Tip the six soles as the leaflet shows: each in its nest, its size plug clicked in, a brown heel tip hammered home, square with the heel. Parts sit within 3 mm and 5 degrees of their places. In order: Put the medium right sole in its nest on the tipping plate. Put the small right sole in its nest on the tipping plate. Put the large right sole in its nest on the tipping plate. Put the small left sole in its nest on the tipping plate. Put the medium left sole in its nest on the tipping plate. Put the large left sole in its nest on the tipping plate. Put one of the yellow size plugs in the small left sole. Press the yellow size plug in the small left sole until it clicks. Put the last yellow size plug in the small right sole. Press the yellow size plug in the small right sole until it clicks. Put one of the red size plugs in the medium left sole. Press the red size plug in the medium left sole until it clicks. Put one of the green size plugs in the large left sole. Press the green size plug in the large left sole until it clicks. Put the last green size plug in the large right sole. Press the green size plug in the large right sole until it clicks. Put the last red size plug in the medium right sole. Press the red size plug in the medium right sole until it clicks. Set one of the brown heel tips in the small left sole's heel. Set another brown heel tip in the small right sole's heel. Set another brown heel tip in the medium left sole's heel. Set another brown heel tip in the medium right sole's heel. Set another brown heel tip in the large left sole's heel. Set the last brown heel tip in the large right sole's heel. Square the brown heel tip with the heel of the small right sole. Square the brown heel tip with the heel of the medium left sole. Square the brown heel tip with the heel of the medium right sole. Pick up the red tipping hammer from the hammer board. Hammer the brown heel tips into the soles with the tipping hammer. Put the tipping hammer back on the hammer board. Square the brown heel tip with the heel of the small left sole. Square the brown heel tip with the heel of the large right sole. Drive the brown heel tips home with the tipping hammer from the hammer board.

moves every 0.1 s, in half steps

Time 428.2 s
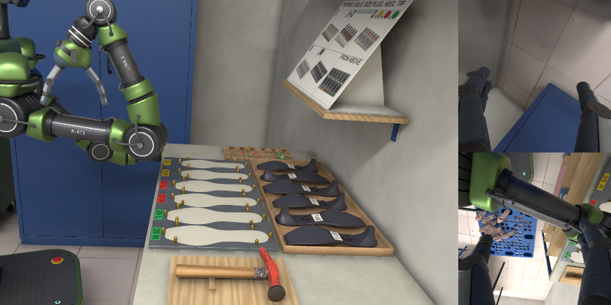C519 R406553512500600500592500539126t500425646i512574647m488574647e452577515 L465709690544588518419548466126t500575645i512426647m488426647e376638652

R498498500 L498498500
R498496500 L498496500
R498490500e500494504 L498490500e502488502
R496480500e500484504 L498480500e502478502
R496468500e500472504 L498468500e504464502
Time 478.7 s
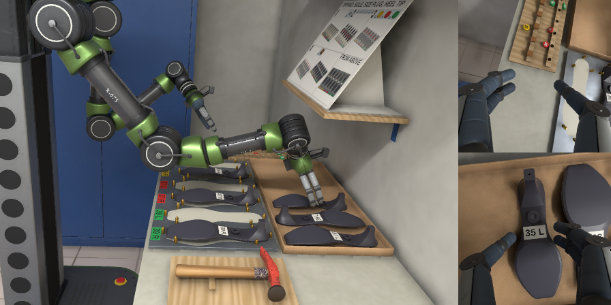C519 R574610517544590499507496400057t500463646i512536647m488536647e466577499 L494593617557582504523489403058t500539646i512463647m488463647e392599607

L495498536
hold
hold
hold
hold
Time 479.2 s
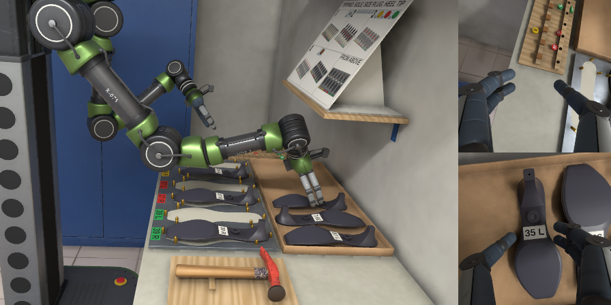C519 R574610517544590499507496400057t500463646i512536647m488536647e465577499 L493593622557582505523490403058t500539646i512463647m488463647e393599607

hold
hold
R500500498 L500500498
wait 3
R504506500498500504500
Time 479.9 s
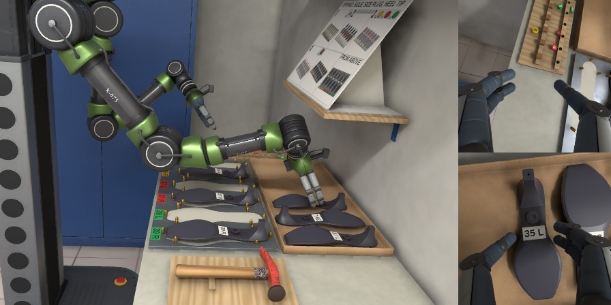C519 R574611517544590499507496400057t500463646i512536647m488536647e466577499 L494593622557582505523490403058t500539646i512463647m488463647e393599607

R508514500498500508500
R512518500498500512500
R510518498500500512500
R506512498500500508500
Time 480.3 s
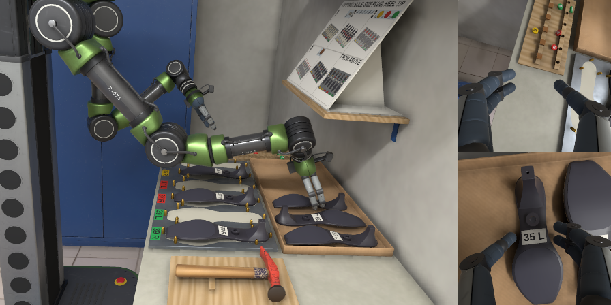C519 R576613517540592498507495400057t500463646i512536647m488536647e469574499 L494593622557582505523490403058t500539646i512463647m488463647e393599607

hold
R500500500
hold
hold
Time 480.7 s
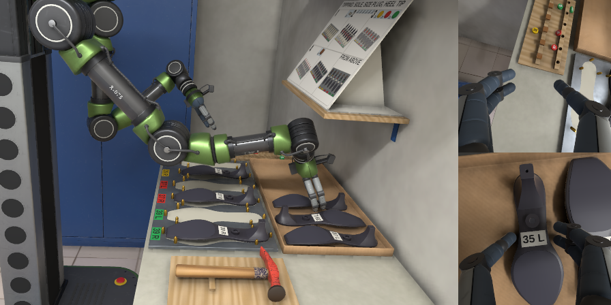C519 R576614517538593498507495400056t500463646i512536647m488536647e470573499 L493593622557582505523490403058t500539646i512463647m488463647e393599607

hold
Rt500505500i500495500m500495500
hold
Rt500505500i500495500m500495500
Rt500505500i500495500m500495500
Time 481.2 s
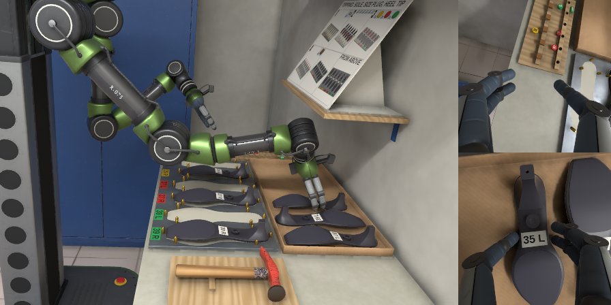C519 R576614517538592498507495400048t500467646i512532647m488533647e470573499 L494593622557582505523490403058t500539646i512463647m488463647e393599607

Rt500502500i500495500m500495500
Rt500500499i500494500m500499500
Ri500494500
Ri500494500
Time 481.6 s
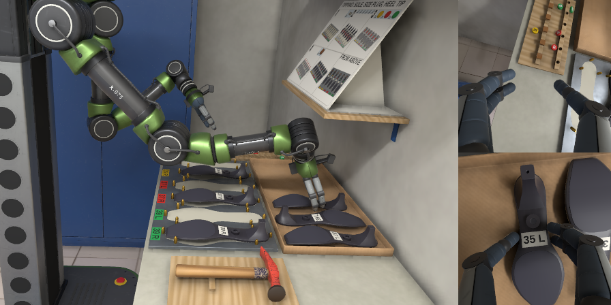C519 R576614517538592498507495400045t500467645i512526647m488532647e470573499 L494593622557582505523490403058t500539646i512463647m488463647e393599607

Ri500494500
Rt500500501i500494500
Ri500494500
Ri500494499
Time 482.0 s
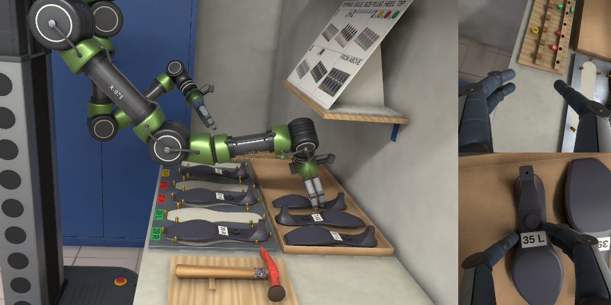C519 R576614517538592498507495400043t500466646i512521647m488532647e470573499 L494593622557582505523490403058t500539646i512463647m488463647e393599607

Rt500504499i500497499m500497499
R498500500t500510497i500493497m500493498
Rt500515496i500489496m500489498
Rt500515496i500486495m500488497
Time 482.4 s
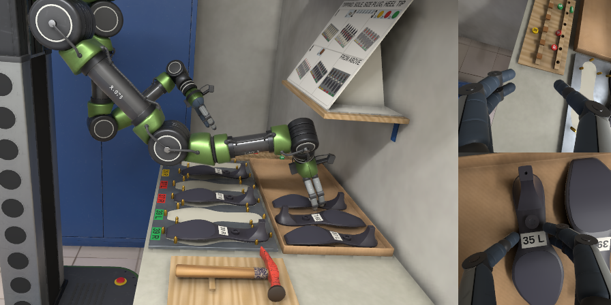C519 R576614517538592498507495400040t500468645i512521647m488530646e470573499 L494593622557582505523490403058t500539646i512463647m488463647e393599607

R498490500i500485495
R498472500
R490458500
R476452497500500500500t500514497
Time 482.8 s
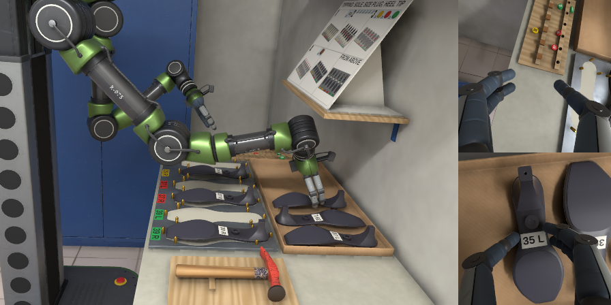C519 R576611517538592498507495400039t500469645i512520647m488530646e471573499 L494593622557582505523490403058t500539646i512463647m488463647e393599607

R462448495
R458436495
R456428501
R448434511
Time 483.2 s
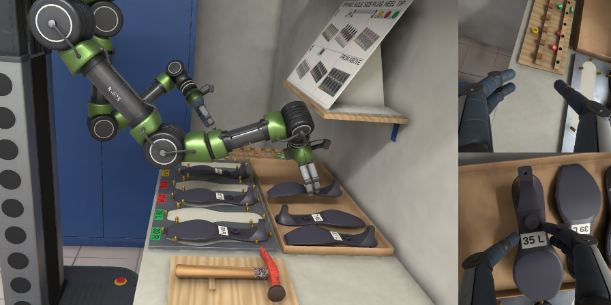C519 R570602516538592498507495400039t500469645i512520647m488530646e468575499 L493593622557582505523490403058t500539646i512463647m488463647e393599607

R433450532
R417470558
R404486582
R400494596
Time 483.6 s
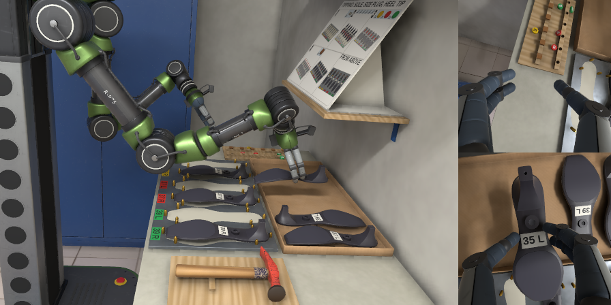C519 R558596524538592498507495400039t500469645i512520647m488530646e461581502 L494593622557582505523490403058t500539646i512463647m488463647e393599607

R398498602
R398498602
R398498602
R396498602
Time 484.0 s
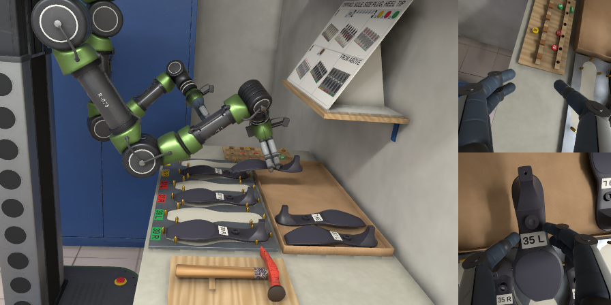C519 R542596540538592498507495400039t500469645i512520647m488530646e450587508 L494593622557582505523490403058t500539646i512463647m488463647e393599607

R396500602
R396500600
R398500600
R398498600
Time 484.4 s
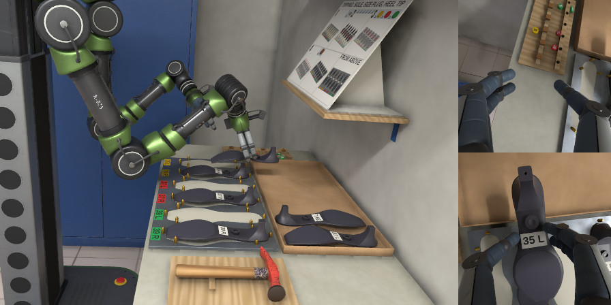C519 R526596556538592498507494400039t500469645i512520647m488530646e440591512 L493593622557582505523490403058t500539646i512463647m488463647e393599607

R398498602
R396498602
R404508594
R416528580
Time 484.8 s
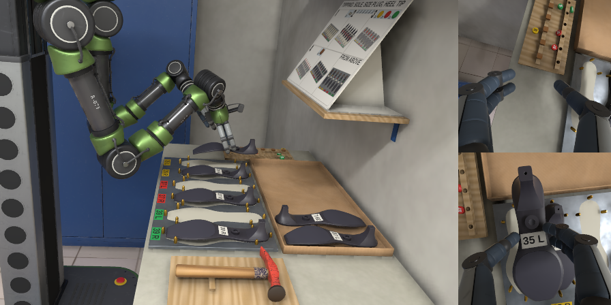C519 R510596573538592498507494400039t500469645i512520647m488530646e432593516 L493593622557582505523490403058t500539646i512463647m488463647e393599607

R437546559 L498498498
R461558533
R482552514
R494534504
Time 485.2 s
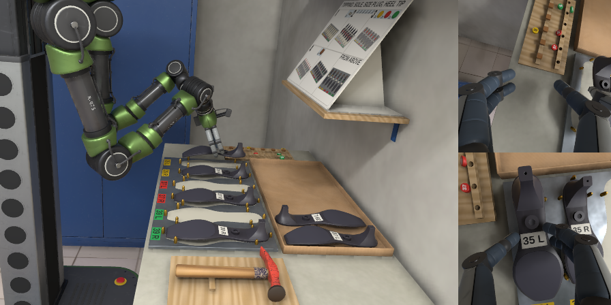C519 R502604580538593497507494400039t500469645i512520647m488530646e426595515 L493593622557582505523490403058t500539646i512463647m488463647e393599607

hold
hold
hold
hold
R500504498500502500500
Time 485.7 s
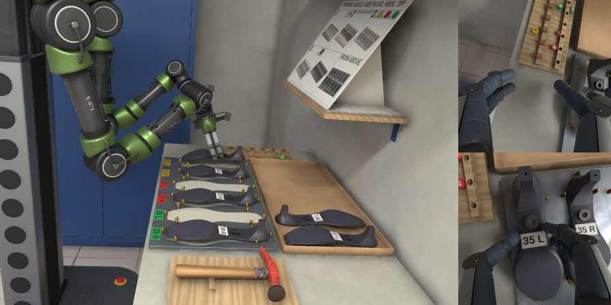C519 R502606580538593498507495400039t500469645i512520647m488530646e425595515 L493593622557582505523490403058t500539646i512463647m488463647e393599607

R502512498500506502500
R502520498
R500522498
R498524498498502500500
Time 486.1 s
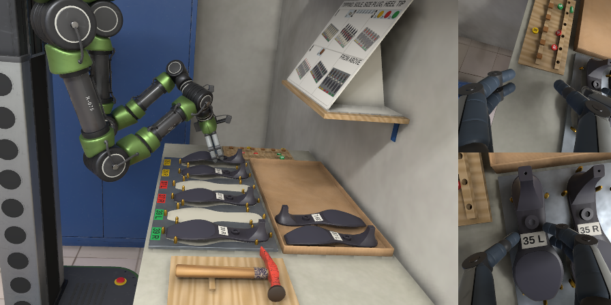C519 R502609580537593497505495400039t500469645i512520647m488530646e424595514 L493593622557582505523490403058t500539646i512463647m488463647e393599607

R498522498
R498516498
hold
hold
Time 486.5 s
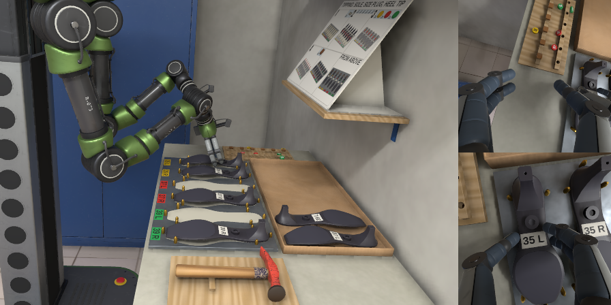C519 R502612580537593496504494400039t500469645i512520647m488530646e424596514 L493593622557582505523490403058t500539646i512463647m488463647e393599607

hold
hold
Rt500507499i500492498m500494499
Rt500501500i500499500m500499500
Rt500499500i500502500m500501500
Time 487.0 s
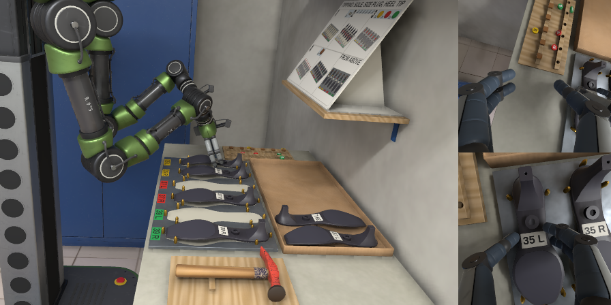C519 R502612580537593496504494400041t500468645i512521647m488531646e423596514 L493593622557582505523490403058t500539646i512463647m488463647e393599607

Rt500497500i500503500m500503500
Rt500496500i500504500m500504500
Rt500492500i500512500m500507500
Rt500495500i500514499m500505500
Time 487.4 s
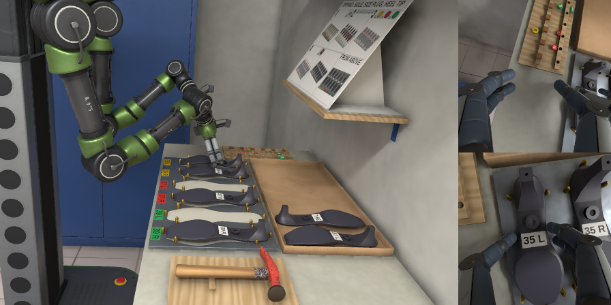C519 R502612580537593496504494400053t500462645i512529647m488536646e423596514 L493593622557582505523490403058t500539646i512463647m488463647e393599607

Rt500498500m500502500
hold
hold
R500484500i500501500
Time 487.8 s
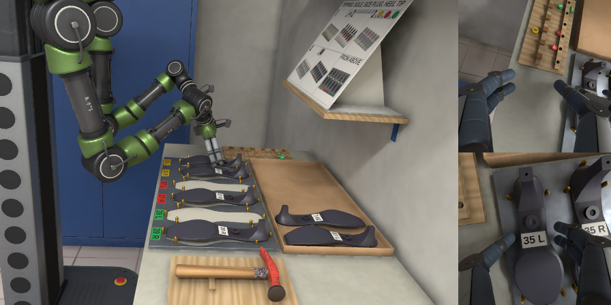C519 R502612580537593496504494400059t500461645i512537646m488537646e423596514 L493593622557582505523490403058t500539646i512463647m488463647e393599607

R500458498
R504434486
R513420462502500498500
R528430431
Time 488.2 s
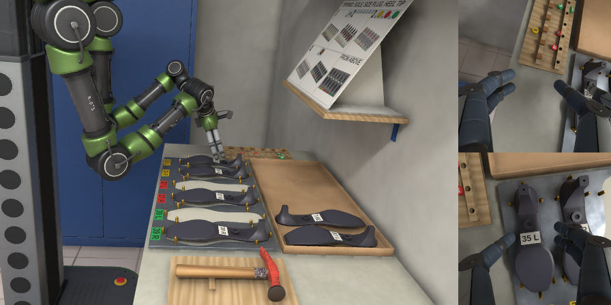C519 R504602577537593496504494400059t500461645i512537646m488537646e426595515 L493593622557582505523490403058t500539646i512463647m488463647e393599607

R540456397500498496500
R549480375500498496500
R553494363500498494500
R555498359
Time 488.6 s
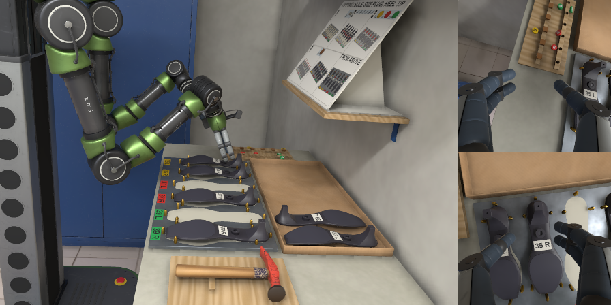C519 R512599558540592498505495400059t500461645i512537646m488537646e428595510 L493593622557582505523490403058t500539646i512463647m488463647e393599607

R557498359500500494500
R557500359500500494500
R557500359500500494500
R555500359500498494500
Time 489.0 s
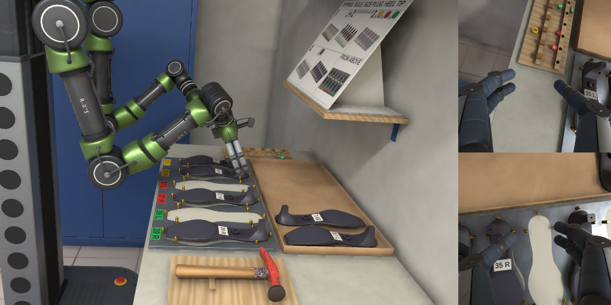C519 R521599536542591498506496400059t500461645i512537646m488537646e429596504 L493593622557582505523490403058t500539646i512463647m488463647e393599607

R555500359500498494500
R555500359500498494500
R557498359
R557498359500500494500
